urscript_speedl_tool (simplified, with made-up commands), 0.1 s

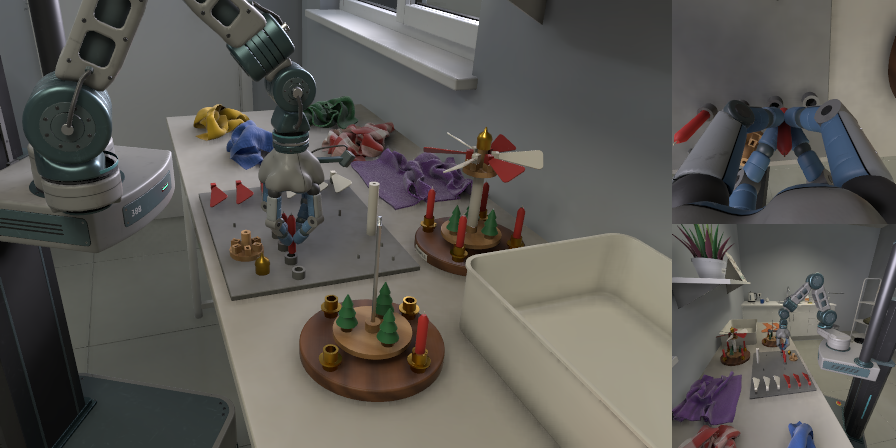R -65 485 915, 1 100 0, -54 0 -84, 9, tips 0 -13 157, 14 0 157, 0 14 157, -14 0 157. Base. Camera 563, 1 45 89, 100 -3 0

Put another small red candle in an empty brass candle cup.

speedl(in_tool([0.175, 0.164, -0.069, 0.00, 0.02, 0.20]), a=5)
rq_move(255)
set_thumb([0.000, 0.000, 0.000])
set_index([0.000, 0.000, 0.000])
set_middle([0.000, 0.000, 0.000])
set_ring([0.000, 0.000, 0.000])
set_base([0.000, 0.000, 0.00])
